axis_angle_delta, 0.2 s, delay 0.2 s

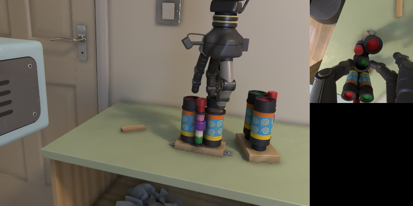R 715 -142 935, 0 1 -100, 83 56 1, 42, tips 0 -33 175, 30 97 175, 0 32 178, -30 98 175. Camera -14 -318 1144, 86 42 -30, 44 -90 3

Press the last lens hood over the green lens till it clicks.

position: 0.0 0.0 -2.2; gripper: 2.7; thumb: 0.0 3.9 -1.8; index: 0.0 -0.2 0.1; middle: 0.0 -5.7 -3.2; ring: 0.0 -0.2 0.1
